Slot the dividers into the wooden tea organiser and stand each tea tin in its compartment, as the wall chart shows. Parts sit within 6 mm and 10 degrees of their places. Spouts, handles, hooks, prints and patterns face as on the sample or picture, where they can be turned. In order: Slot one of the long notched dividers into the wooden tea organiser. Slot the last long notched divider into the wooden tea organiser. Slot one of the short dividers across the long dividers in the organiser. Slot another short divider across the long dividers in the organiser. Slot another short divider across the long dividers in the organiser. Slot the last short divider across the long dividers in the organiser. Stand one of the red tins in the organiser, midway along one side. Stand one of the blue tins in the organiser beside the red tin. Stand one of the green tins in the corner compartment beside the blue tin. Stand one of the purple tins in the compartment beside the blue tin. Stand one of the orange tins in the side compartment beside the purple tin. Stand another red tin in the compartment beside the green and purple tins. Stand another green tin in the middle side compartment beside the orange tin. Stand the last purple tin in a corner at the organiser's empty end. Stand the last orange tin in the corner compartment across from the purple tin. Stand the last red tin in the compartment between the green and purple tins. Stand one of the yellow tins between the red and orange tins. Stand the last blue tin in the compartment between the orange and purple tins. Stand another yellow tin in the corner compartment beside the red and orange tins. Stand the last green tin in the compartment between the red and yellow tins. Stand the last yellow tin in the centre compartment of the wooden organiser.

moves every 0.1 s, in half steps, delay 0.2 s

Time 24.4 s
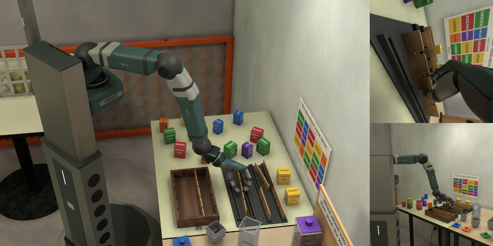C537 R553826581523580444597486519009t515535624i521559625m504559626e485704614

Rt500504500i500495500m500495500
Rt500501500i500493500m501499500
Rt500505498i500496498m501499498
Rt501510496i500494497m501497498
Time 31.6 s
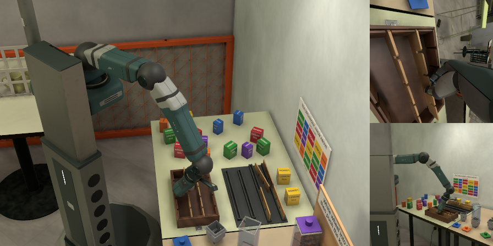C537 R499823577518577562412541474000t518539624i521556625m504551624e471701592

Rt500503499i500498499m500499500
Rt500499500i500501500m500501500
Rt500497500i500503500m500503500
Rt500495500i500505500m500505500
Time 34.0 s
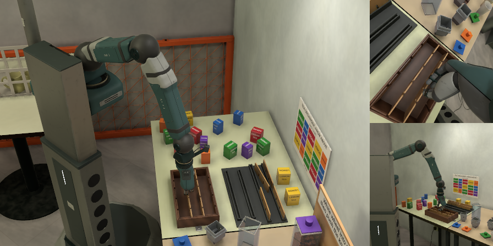C537 R501815578497583556513556418013t516533624i521561626m504561625e466676597

R505498509470440484500
R504498510469442486500
R504498510466444489500
R504498510463444490500
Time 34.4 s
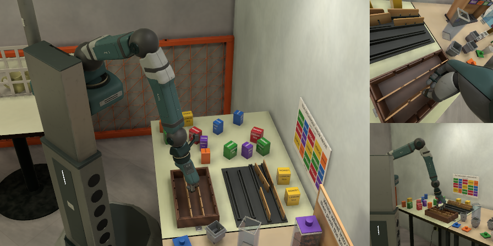C537 R501815578488593533555534424013t516533624i521561626m504561625e466673600

R502498512462446492500
R501500513460446493500
R501500513458448492500
R502502512457452494500
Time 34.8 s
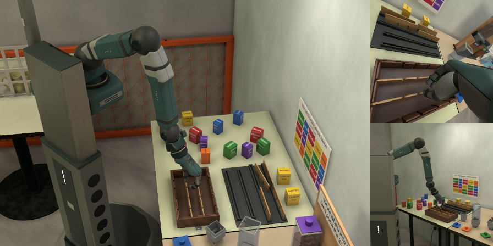C537 R502814579487599501584511448013t516533624i521561626m504561625e468673602

R501504509463460496500
R499508508469470496500
R500512506479482498500
R501516503491492501500
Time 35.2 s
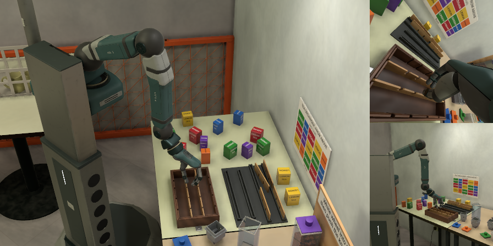C537 R503815580496595469597496477013t516533624i521561626m504561625e471677603

R500518500497498501500
R500518500
R500516500
R502514501
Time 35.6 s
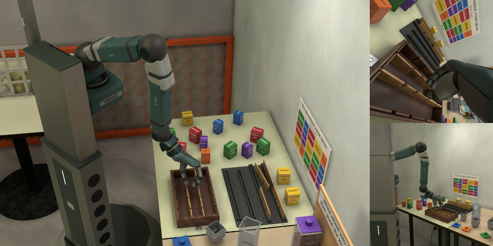C537 R502818580498593462599495484013t516533624i521561626m504561625e473682602

R499512502
R499508502
hold
Rt500499501
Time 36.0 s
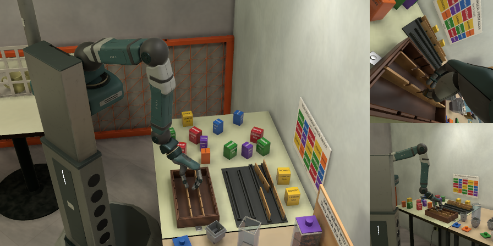C537 R503821580499593462599495484012t515533624i521561626m504561625e474684602

hold
Rt500498501
R500498500
R501482498
R507462498
R533450494498494499500
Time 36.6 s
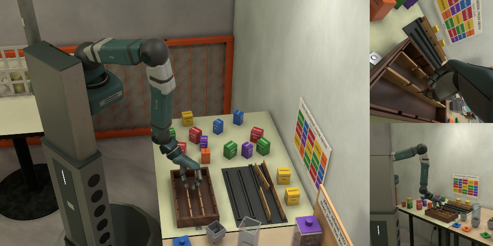C537 R502820580498593462599495484013t515533625i521561626m504561625e473682602

R565452487496490500500
R596470480493486502500t500501500
R615490477493484502500
R621500477493484502500
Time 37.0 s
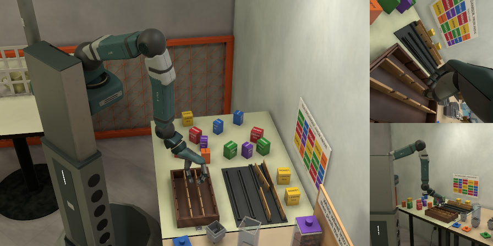C537 R512811578500592460599495489014t515532625i521561626m504561625e472675606

R623500478492484499500
R622500480492486499500
R623500478492486499500
R623502478492486499500
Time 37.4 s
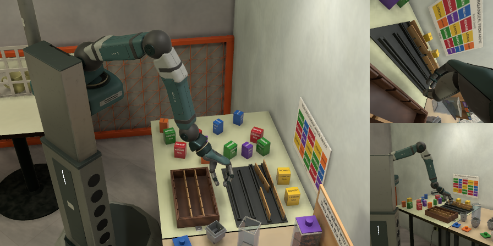C537 R539810572505589455600496501013t515533625i521561626m504561625e478683609

R620504479492486499500
R606512482492488499500
R585522486494492500500
R550532494496496499500
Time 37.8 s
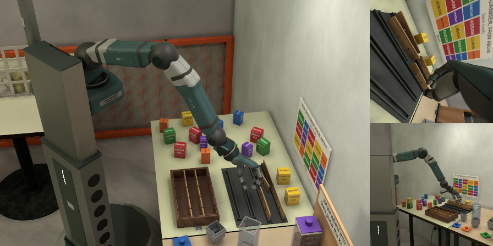C537 R565811567509586450599497511013t515533625i521561626m504561625e483698611

R520534499
R506524502
R501514503
hold
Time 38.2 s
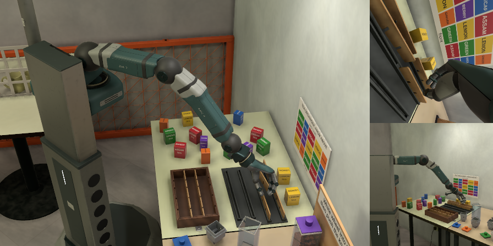C537 R574817565510585449599497514013t515533625i521561626m504561625e484709611

hold
hold
R500512500
R500526500498498499500
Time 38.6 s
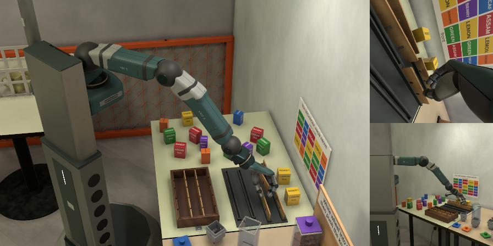C537 R574818565511585449599496514013t515533625i521561626m504561625e484710611

R500530500
R498528499500500500500
R498524499
R499520502
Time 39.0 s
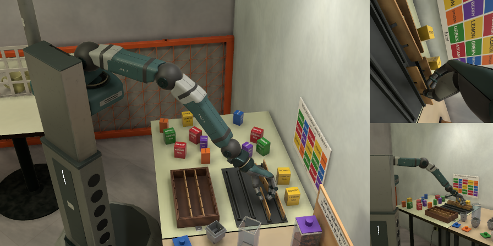C537 R574823565511585448599496515013t515533625i521561626m504561625e484716611

R499512502
hold
hold
Rt500506500i500495500m500495500
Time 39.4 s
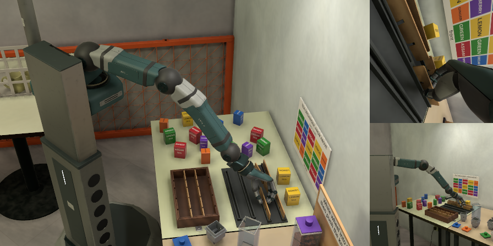C537 R574827565511585449599496515013t515533625i521561626m504561625e484718611

hold
Rt500507500i500494500m500495500
Rt500506500i500494500m500495500
Rt500504500i500494500m500495500
Rt501505498i500497499m500499499
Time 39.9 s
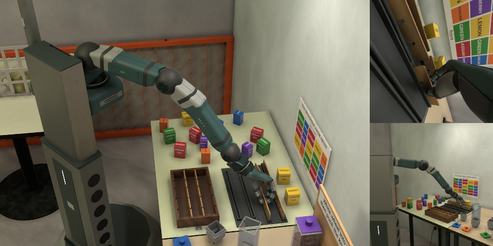C537 R574827565511585449599496515002t515539625i521556626m504556626e484718611

Rt501511496i499495497m500498498
Rt502516494i499492496m500497498
Rt502516494i499492495m500496498
R500498500t502516495i500490496m500495498
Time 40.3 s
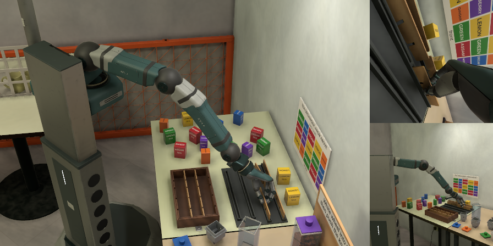C537 R574827565511585449599496515000t515540625i521554626m504555625e484718611

R502486501
R502472501
R500458500
R498446499
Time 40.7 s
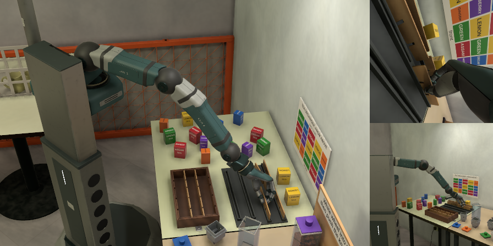C537 R574825565511585449599496515000t515541625i522554626m504555626e484715611

R498424499
R493410502503504499500
R468412505510514491500
R439426508519524486500
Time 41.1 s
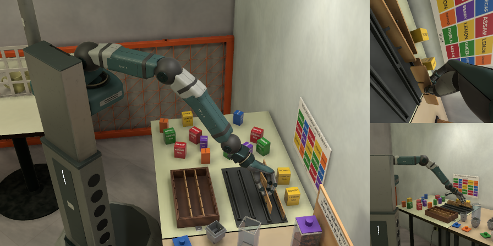C537 R574811565511585449599496515000t515541625i522555626m504555626e483700611

R412454510526534478500
R394482512533542472500
R385496513536544469500m501494497
R385500513536544469500
